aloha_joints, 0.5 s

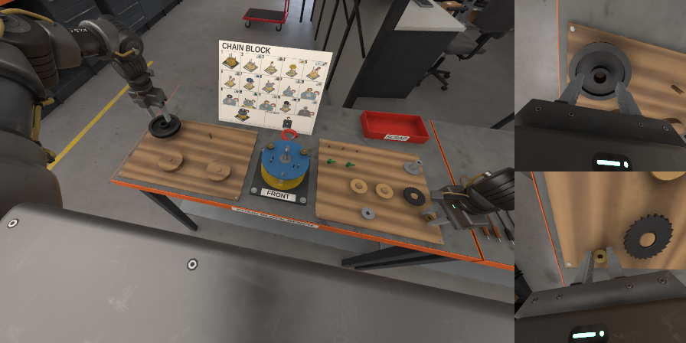R joints 101 71 -125 111 -66 -6 -155, 393 -491 19, 0 0 -100, 97 23 0, 24. L joints 100 41 -128 59 -67 22 -72, 599 506 75, -1 0 -100, -3 -100 0, 58. Torso joints 795. Base. Camera 117 13 587, 51 10 -86, 19 -98 0
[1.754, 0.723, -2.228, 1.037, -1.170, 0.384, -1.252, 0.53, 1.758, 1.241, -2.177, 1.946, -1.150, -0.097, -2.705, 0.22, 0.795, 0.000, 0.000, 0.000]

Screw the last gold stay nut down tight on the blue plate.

[1.754, 0.722, -2.229, 1.034, -1.171, 0.386, -1.253, 0.53, 1.874, 1.114, -2.108, 2.175, -1.277, -0.043, -2.544, 0.13, 0.795, 0.000, 0.000, 0.000]
